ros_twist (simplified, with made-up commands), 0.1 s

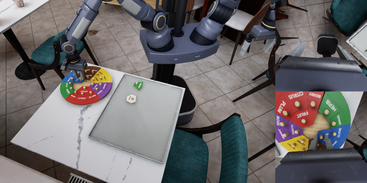R 171 -653 798, 0 0 -100, -40 -92 0, 24. L 418 170 1025, 0 0 -100, 0 -100 0, 110. Base. Camera 944 -488 1532, -62 14 -77, 22 98 0

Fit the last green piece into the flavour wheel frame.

right_twist: {linear: {x: 0.034, y: 0.089, z: 0.049}, angular: {x: 0.00, y: 0.00, z: 0.00}}
right_gripper: {position: 0.032}
left_twist: {linear: {x: 0.000, y: 0.000, z: 0.000}, angular: {x: 0.00, y: 0.00, z: 0.00}}
left_gripper: {position: 0.110}
cmd_vel: {linear: {x: 0.000, y: 0.000}, angular: {z: 0.00}}
